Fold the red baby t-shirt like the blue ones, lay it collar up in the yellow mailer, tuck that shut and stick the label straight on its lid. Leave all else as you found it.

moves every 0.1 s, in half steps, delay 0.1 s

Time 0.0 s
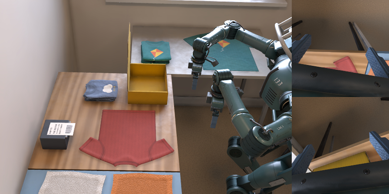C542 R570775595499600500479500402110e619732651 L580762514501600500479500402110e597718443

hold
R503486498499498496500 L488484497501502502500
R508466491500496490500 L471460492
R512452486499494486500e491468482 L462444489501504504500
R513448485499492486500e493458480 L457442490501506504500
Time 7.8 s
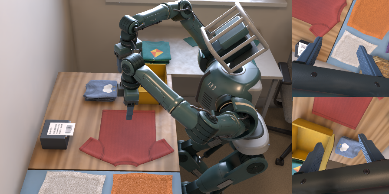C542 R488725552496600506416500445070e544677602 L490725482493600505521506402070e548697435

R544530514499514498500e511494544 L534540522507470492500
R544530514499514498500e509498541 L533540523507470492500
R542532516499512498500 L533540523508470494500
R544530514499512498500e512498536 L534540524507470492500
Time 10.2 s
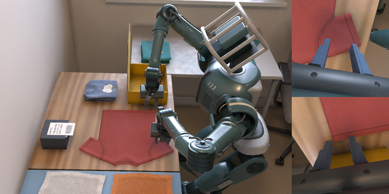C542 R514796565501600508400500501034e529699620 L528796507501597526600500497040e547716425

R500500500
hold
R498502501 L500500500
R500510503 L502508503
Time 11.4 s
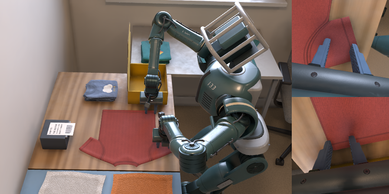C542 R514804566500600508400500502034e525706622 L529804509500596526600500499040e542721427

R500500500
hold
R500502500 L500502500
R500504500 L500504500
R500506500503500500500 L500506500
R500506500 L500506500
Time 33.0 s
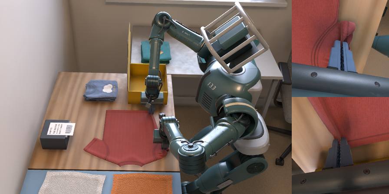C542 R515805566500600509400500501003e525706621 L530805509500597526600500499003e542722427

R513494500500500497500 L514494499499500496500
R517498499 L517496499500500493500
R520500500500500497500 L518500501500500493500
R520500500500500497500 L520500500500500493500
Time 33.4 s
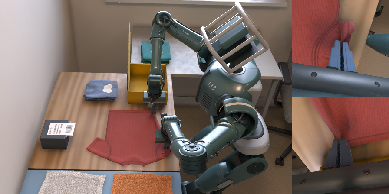C542 R519804566502600509400502501003e525705621 L534804509504597526600496499003e542722427

R520500500499500496500 L520500500501500492500
R522500499499500496500 L519500498501500492500
R522500499 L520500500500500490500
R520500500500500497500 L520500500498500491500
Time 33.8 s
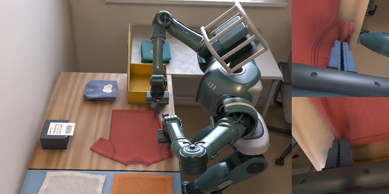C542 R523804566504600509400504501003e526705622 L538804509510596526600490499003e543723426

R520500500502500496500 L520500500498500491500
R520500500501500494500 L520500500501500492500
R523500500 L520500500501500492500
R521500501500500497500 L520500500500500493500
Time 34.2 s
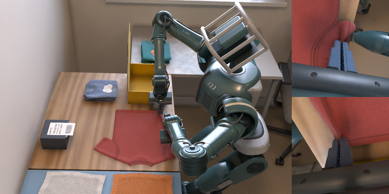C542 R528804566507599509400507502003e526705622 L542804509516595526599484499003e543723426

R520500500500500497500 L520500500498500491500
R519500498499500496500 L517500499500500490500
R513500500 L510500500
hold
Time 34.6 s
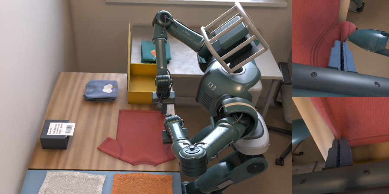C542 R531804566509599509400509502003e526705622 L545804509521594526598479499003e543724426

hold
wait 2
R497496500500500497500 L494486499500500497500e502488503
R495488496502500493500 L490472500499500496500
R493486498504500492500 L486466501501500494500
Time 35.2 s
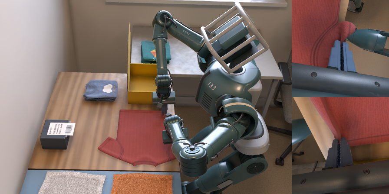C542 R531803566510599509401510502003e526705622 L545802509522594526598478499003e543722426

R494486499502500493500 L483468501501500494500
R493486500504500495500 L478472501500500493500
R490486500504500495500 L476474501500500493500
R490488500504498492500 L473476501500500493500
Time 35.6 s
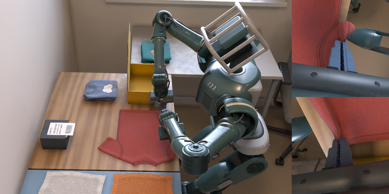C542 R529800566515598512401515502003e526705622 L540795509526593525596474499003e544720426

R490490500504498492500 L472478499501500494500
R488492501502500493500 L470482500500500493500
R488494501502500493500e498500491 L468486501500500493500
R487496500504500492500 L467490503500500493500
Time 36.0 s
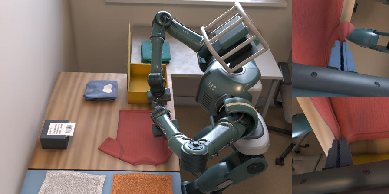C542 R527798566520597514402520502003e525706622 L534791509530592525595469499003e542720428

R487496500505498494500 L467494500501500494500
R487498500504498495500 L466498501501500494500
R488500501502500493500 L466502501501500494500e483498518
R488502501502500493500 L467506503500500493500e480500520
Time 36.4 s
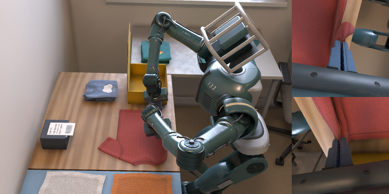C542 R524797566524595517403524502003e524707620 L527790509535590526594465498003e539720431

R490504500504498492500 L467510500
R489504499505498494500 L470514500499500496500
R489506499502500493500 L470516500500500493500
R490508500502500493500 L473520501500500493500
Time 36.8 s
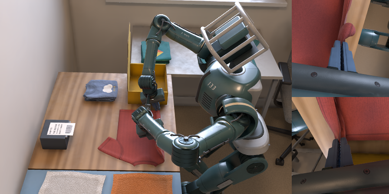C542 R522798566529594520404529502003e522710618 L520792509538589525592461498003e535722435

R491508502502498493500 L476524501501500494500
R491508502505498494500 L477526500501500494500
R493510500504498492500 L480526500500500493500
R493512500502500493500 L483528501500500493500
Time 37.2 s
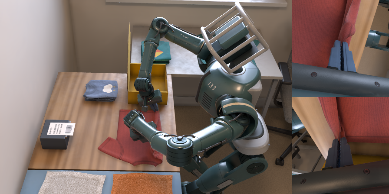C542 R520799566534591522406534502003e521712616 L515797509543587525590456498003e531726438

R496512501502500493500 L486528501
L493518500500500497500
hold
hold
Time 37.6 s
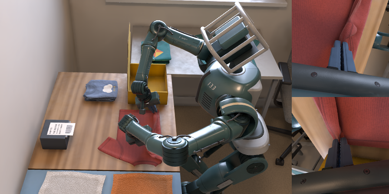C542 R519801566537590524407538502003e520714615 L512802509546585525588453498003e529728440

hold
R499500498
hold
R500500500
hold
R500500500500500500529 L500500500500500500533
R497500500499500506500 L496502501499500506500
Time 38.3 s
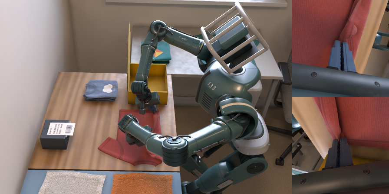C542 R519801566537590524407538502003e520714614 L512802509545585525588453498004e529728440

R493500500499500511500 L491502502500500513500
R490500500499500516500 L490500500501500517500
R490502500498500517500 L489500499501500517500
R490502500498500517500 L487502500499500518500
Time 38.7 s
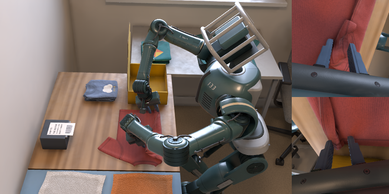C542 R518801566529593523404530502032e521712615 L511802509537589525592462498036e531727438

R488500501498500517500 L488502501500500520500e508484494
R488500501498500517500 L488500501500500520500
R490500500498500517500 L487500500502500519500
R492500499499500511500 L492500499500498513500
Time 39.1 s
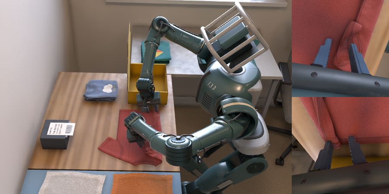C542 R515802566517596521402517501032e522708616 L508802510524594525597475498036e532724436

L497500500
L498500501500500500500
hold
hold
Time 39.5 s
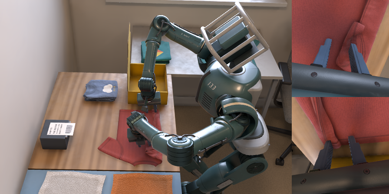C542 R515801566514597521401514501032e523708616 L507802510521594526598479499036e533724436

R494504502499500508500 L492502499500500513500
R487506503501502517500 L482504499501500524500
R484504499500502520500 L477504500502500529500
R484504499501500517500 L476504498501500527500
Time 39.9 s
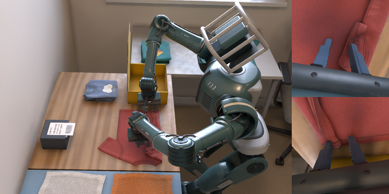C542 R513802566507598521400506502032e523706615 L505803509510596526599490499036e534723435

R486504501500500510500e503490490 L477502500501500517500
R487502500 L478500501
R486500498 L478502501
R484502499 L478502501
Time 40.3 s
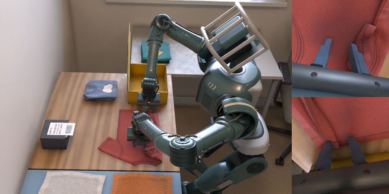C542 R510803566500598521400500502032e523705614 L500803509500596526600500499036e534723435

R484502499 L480500500
R487500500 L480500500
R487500500 L480500500
R486502498 L480500500
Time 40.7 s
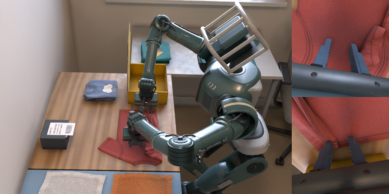C542 R507803566500598521400500502032e523706614 L496804510500596526600500499036e533724436

R486502498 L480500500
R487500500 L480500500e493496510
R486500501 L478500501
R487500500 L480500500
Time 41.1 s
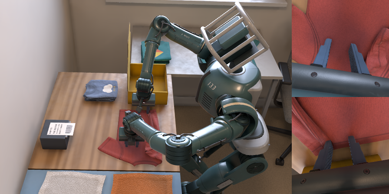C542 R504803566501598521400500502032e522707613 L491804510500597526600500499036e531723439

R492500499 L488500501
R497500500
L500500500
hold
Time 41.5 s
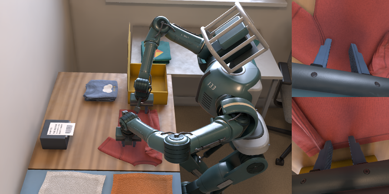C542 R502803566501598521400500502032e522708613 L489804510500597526600500499036e530724439

hold
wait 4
R498492497511500501496 L488492501503500500492
R491484494523500500500 L477484500506502501500
R488480491528498501500 L472480499507500500500
